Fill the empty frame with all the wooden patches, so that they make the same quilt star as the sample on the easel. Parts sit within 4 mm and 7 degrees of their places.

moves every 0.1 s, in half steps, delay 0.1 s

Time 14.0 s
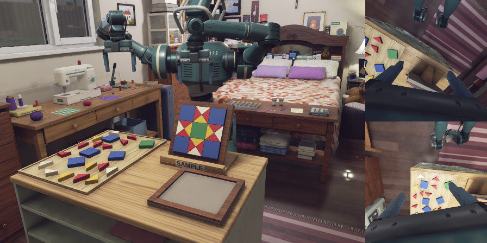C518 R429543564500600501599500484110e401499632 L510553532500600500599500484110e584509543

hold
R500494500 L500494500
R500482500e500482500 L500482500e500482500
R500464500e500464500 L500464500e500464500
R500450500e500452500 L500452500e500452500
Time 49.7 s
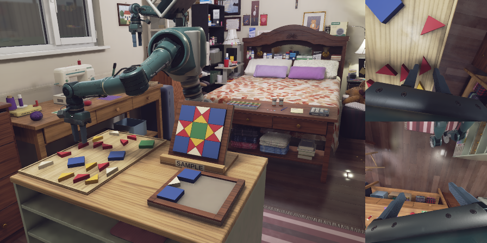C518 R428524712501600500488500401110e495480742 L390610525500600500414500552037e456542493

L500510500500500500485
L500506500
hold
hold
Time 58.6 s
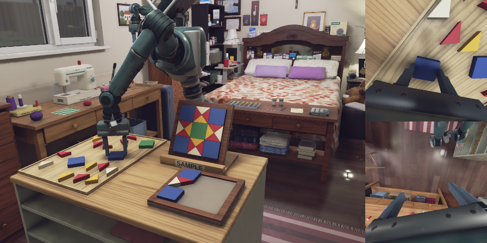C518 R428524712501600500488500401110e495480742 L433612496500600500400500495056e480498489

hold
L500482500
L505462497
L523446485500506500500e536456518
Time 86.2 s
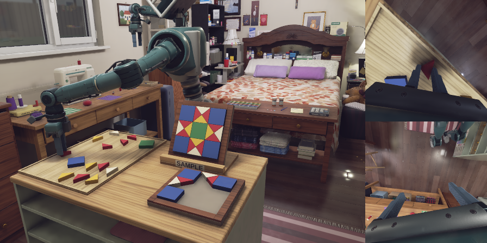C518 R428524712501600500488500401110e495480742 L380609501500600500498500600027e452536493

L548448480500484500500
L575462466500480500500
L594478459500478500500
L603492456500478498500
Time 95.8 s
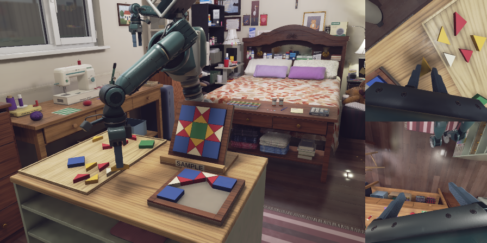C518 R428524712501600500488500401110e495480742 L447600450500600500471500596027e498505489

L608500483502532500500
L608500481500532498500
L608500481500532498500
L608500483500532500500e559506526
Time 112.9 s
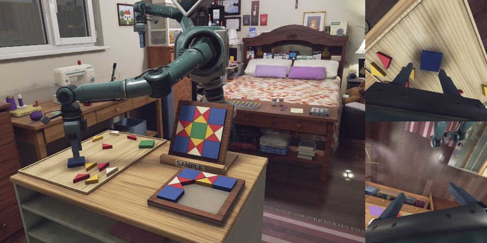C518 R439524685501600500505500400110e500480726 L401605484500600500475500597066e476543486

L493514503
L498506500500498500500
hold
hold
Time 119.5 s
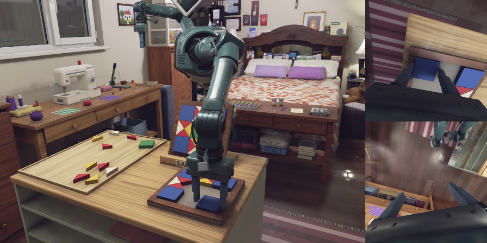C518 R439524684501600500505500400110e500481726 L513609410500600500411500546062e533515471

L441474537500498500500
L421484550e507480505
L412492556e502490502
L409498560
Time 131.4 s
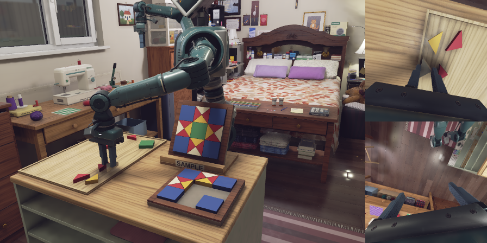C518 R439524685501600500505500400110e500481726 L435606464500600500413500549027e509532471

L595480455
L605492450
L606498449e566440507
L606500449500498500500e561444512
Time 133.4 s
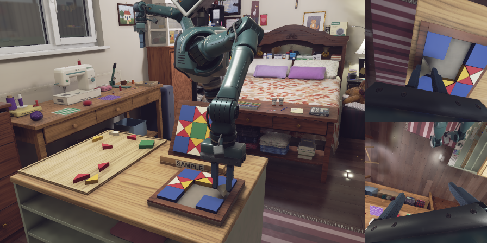C518 R439524684501600500505500400110e500481726 L523605421500600500411500546027e547506477

hold
L500504500
L500510500
L500520500
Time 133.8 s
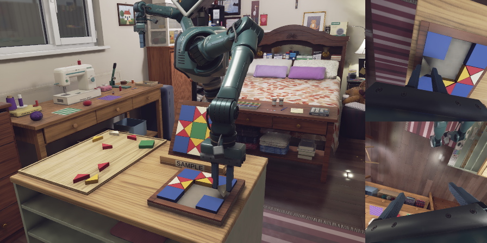C518 R439524685501600500505500400110e500481726 L523606422500600500411500546027e547506477

L500524500
L502518500
L502508498
L502504498e506508501
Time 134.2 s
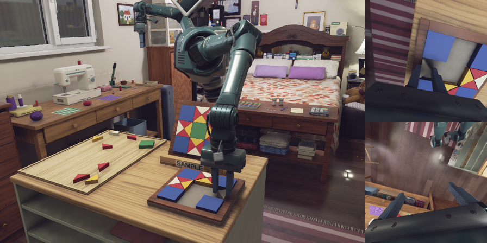C518 R439524684501600500505500400110e500481726 L523610422500600500411500546027e546508476

hold
hold
L502502500500498500510
L500502500500498500506
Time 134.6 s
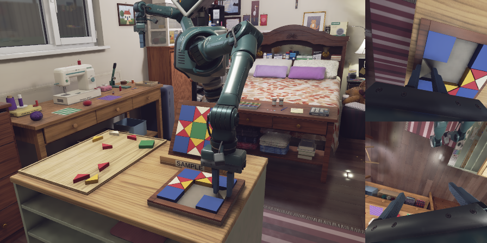C518 R439524685501600500505500400110e500481726 L523610421500600500411500546027e547509476

L500502500500500500500
L500500500
hold
hold
L495482505500504500500
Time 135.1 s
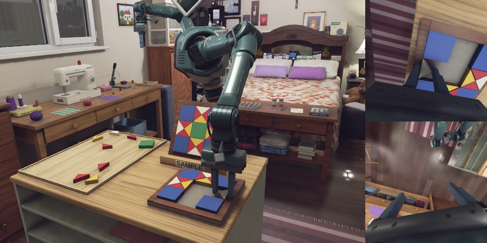C518 R439524685501600500505500400110e500481726 L524610421500600500411500546033e547509476

L488466514500510500504
L472464534500520500500
L454474555500528500500
L435486572500532500500
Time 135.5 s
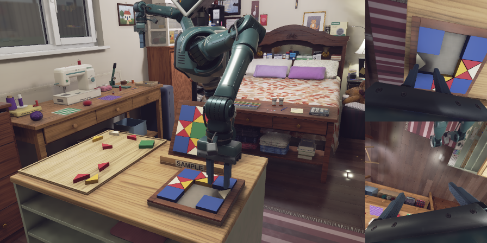C518 R439524685501600500505500400110e500481726 L519604426500600500416500555037e549505478

L428494581500534500500
L425498585500534500500e493482503
L427500587500534500500e492488501
L425500587500534500500e485494495
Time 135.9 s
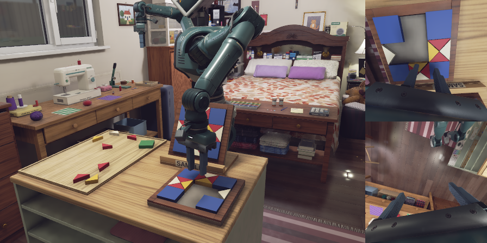C518 R439524685501600500505500400110e500480726 L505603443500600500432500573037e548498480

L427500587502532500500
L427500589502532500500
L428502590502534500500
L430500590500534500500
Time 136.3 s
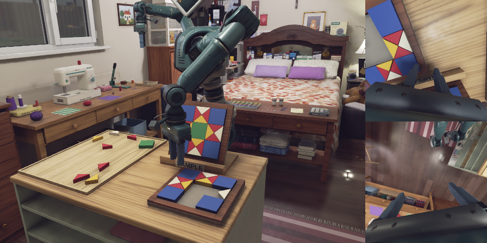C518 R439524684501600500505500400110e500480726 L490603462500600500451500587037e544498478

L432500592500534500500
L434500593500532500500
L436502595502532500500e461548477
L438502595502534500500e455556478
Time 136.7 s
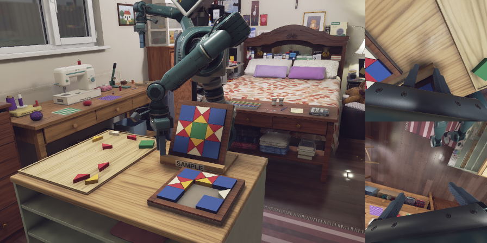C518 R439524685501600500505500400110e500480726 L477603479500600500471500596037e537502475

L439500597500534500500e447560479
L443500598500532500500e440566482
L443500598500532500500e433576487
L445500600500534500500
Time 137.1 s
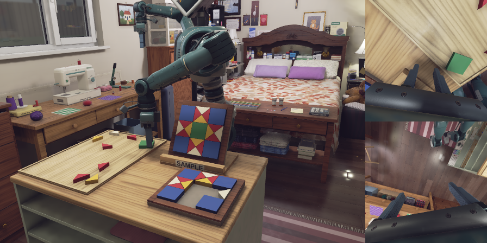C518 R439524685501600500505500400110e500480726 L463603501500600500497500600037e526515470

L447500603500534500500
L449500603500534500500
L449500601500534500500
L450504597500534500500
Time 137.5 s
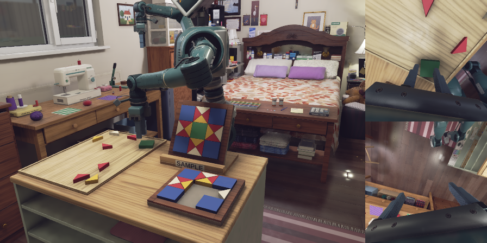C518 R439524684501600500505500400110e500480726 L453603523500600500522500598037e509533471

L450506593502532500500e408562542
L461514579502532500500
L468518562500532502500
L482522538500528500500
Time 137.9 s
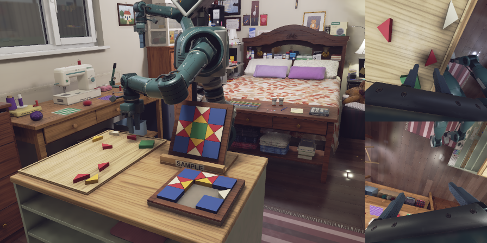C518 R439524685501600500505500400110e500481726 L443605541500600500544500590037e490547479

L491522519500520500500
L497516508500510500500
hold
hold
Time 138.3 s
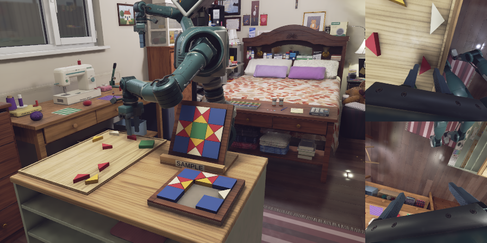C518 R439524684501600500505500400110e500481726 L441608545500600500555500583037e485551483

hold
L502510498
L503520496
L503518496
L500510500500502500485
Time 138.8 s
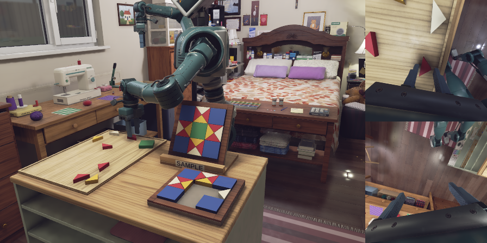C518 R439524685501600500505500400110e500481726 L442611544500600500555500584037e486552483

L498506500
L500504500
L500502500
hold
L500502500500500500494
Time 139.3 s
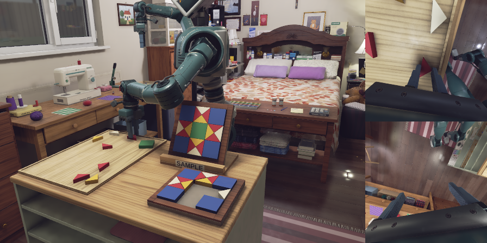C518 R439524685501600500505500400110e500481726 L441612544500600500556500583027e486552483

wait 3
L500482500
L503462494
L514448478500498500500
L530448454
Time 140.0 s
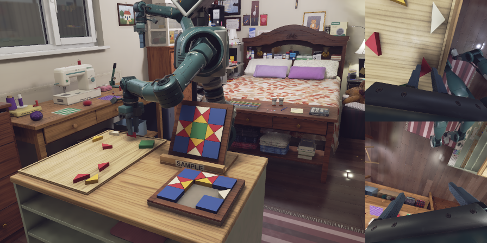C518 R439524685501600500505500400110e500481726 L442607543500600500556500583027e486551483

L544462430500498500500
L555480412
L560494405500498498500
L561498403
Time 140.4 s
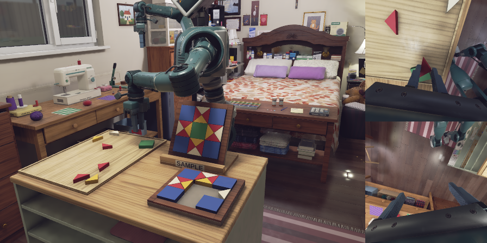C518 R439524684501600500505500400110e500481726 L450600531499600500554501584027e499540474

L563498403500498500500
L563500403500498500500
L561500403500498500500
L561500401500496500500
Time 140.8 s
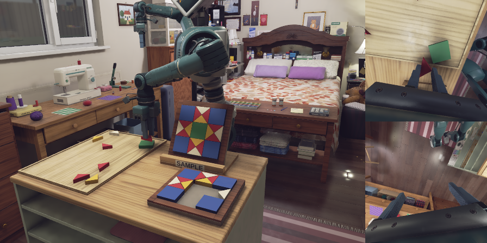C518 R439524684501600500505500400110e500481726 L463600510500600500553500585027e521520470

L561500401e575426523
L561500403
L561500403500498500500
L561500403
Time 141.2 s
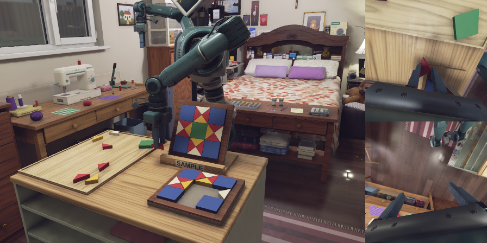C518 R439524684501600500505500400110e500480726 L477600487499600500552500586027e537504474

L561500403500498498500
L563500403
L561500403500498500500e532486517
L561500401e528498513
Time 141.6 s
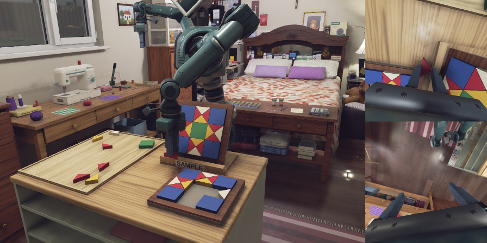C518 R439524685501600500505500400110e500481726 L489600467500600501550499586027e544497479

L561500403498498500500e523506508
L560500405
L561500403500498500500
L561500403500498500500
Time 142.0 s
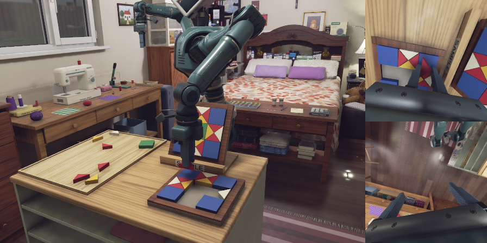C518 R439524685501600500505500400110e500481726 L502600447500600500549500587027e549497481

L558502406
L555506412498498500500
L549512425
L536516441500498500500
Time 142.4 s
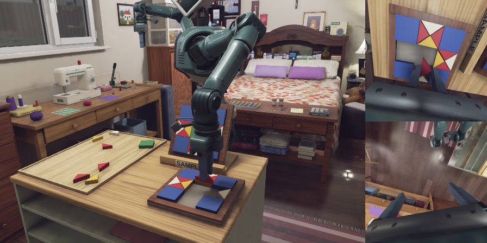C518 R439524685501600500505500400110e500481726 L513601429500600500548500588027e550503479

L522520463
L511520480
L505514493
hold
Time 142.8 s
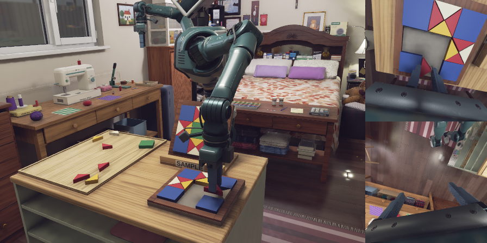C518 R439524684501600500505500400110e500481726 L518605420500600500547500588027e547508477

hold
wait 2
L500502500
L500508502500498500500
L500516502
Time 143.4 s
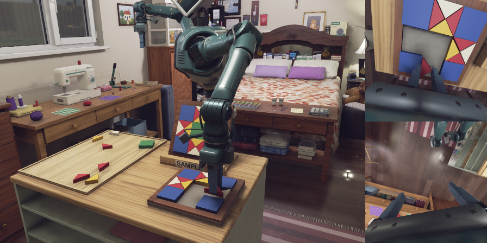C518 R439524685501600500505500400110e500481726 L518605420500600500547500588027e547508476

L500520500
L501514496
L501506494
L503502496
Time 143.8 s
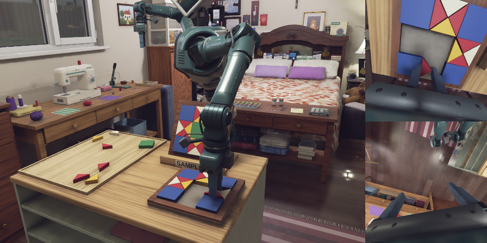C518 R439524684501600500505500400110e500481726 L518608420500600500546500589027e545510476

L502502500
hold
L500502500500500500510
L500500500500500500507
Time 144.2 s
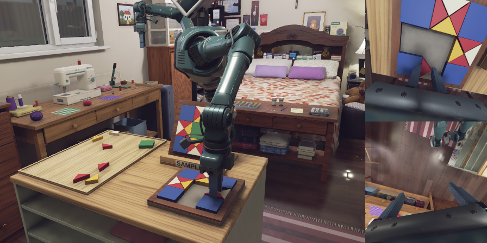C518 R439524684501600500505500400110e500481726 L518609420500600500546500589027e545510475

L500500500
hold
hold
hold
L493484503500506500500
